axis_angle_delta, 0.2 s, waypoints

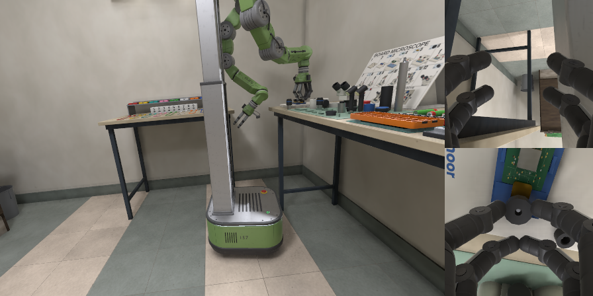R 399 137 872, -1 0 -100, 91 41 0, 20, tips 18 -18 146, 18 18 146, -18 7 143, -18 -7 143. L -11 204 733, -67 7 -74, -10 -99 0, 49, tips 18 33 147, 18 -33 146, -18 -33 146, -18 33 146. Base. Camera 42 -1208 943, -12 96 -26, 99 10 -8

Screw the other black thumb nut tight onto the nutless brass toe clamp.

right position: 0.1 0.0 0.0; rotation: -0.32 -0.26 -0.91 0.6; gripper: 0.6; thumb: 0.0 0.3 -0.1; index: 0.0 -0.4 -0.1; middle: 0.0 -0.2 -0.1; ring: 0.0 0.2 -0.1
left position: 0.0 0.0 0.0; rotation: 0.89 0.44 -0.11 0.1; gripper: 4.9; thumb: 0.0 0.0 0.0; index: 0.0 -0.1 0.0; middle: 0.0 -0.1 0.0; ring: 0.0 -0.1 0.0
base: 0.0 0.0 0.0
